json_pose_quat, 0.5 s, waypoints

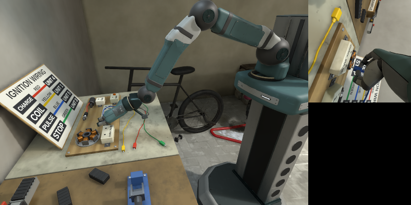R 779 -133 901, 55 -64 -54, 78 62 6, 2, tips 18 35 107, 19 58 108, 6 45 63. Base. Camera 727 556 1327, -24 -85 -47, -96 29 -5
{"arm": {"position": [0.779, -0.133, 0.901], "rotation": [0.442, 0.394, 0.784, -0.185], "gripper": 0.002, "thumb": [0.018, 0.035, 0.107], "index": [0.019, 0.058, 0.108], "middle": [0.006, 0.045, 0.063]}, "base": [0.000, 0.000, 0.000]}

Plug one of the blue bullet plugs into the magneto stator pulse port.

{"arm": {"position": [0.779, -0.133, 0.894], "rotation": [0.446, 0.373, 0.788, -0.201], "gripper": 0.000, "thumb": [0.020, 0.053, 0.096], "index": [0.022, 0.042, 0.097], "middle": [0.006, 0.044, 0.064]}}
